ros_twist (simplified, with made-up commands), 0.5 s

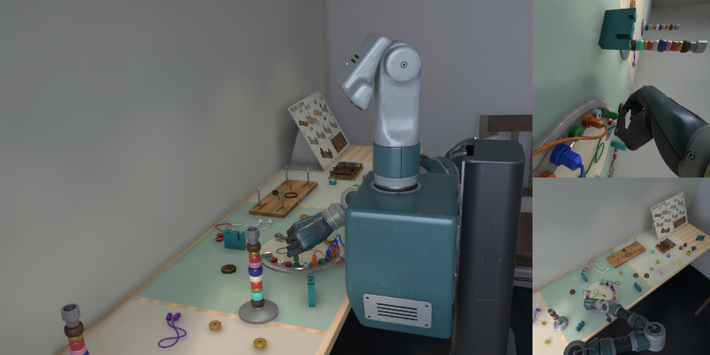R 369 -384 50, 71 -28 -65, 36 93 -1, 0, tips 18 40 106, 19 51 109, 6 45 63, -10 43 56, -22 42 51. Base. Camera -61 842 699, 35 -88 -32, -93 -35 -6

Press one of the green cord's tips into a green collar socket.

twist: {linear: {x: 0.000, y: -0.002, z: -0.009}, angular: {x: 0.00, y: 0.00, z: 0.00}}
gripper: {position: 0.000}
thumb: {thumb_x: 0.006, thumb_y: 0.022, thumb_z: -0.021}
index: {index_x: 0.006, index_y: -0.020, index_z: -0.021}
middle: {middle_x: 0.000, middle_y: 0.000, middle_z: 0.000}
ring: {ring_x: 0.000, ring_y: 0.000, ring_z: 0.000}
little: {little_x: 0.000, little_y: 0.000, little_z: 0.000}
cmd_vel: {linear: {x: 0.000, y: 0.000}, angular: {z: 0.000}}
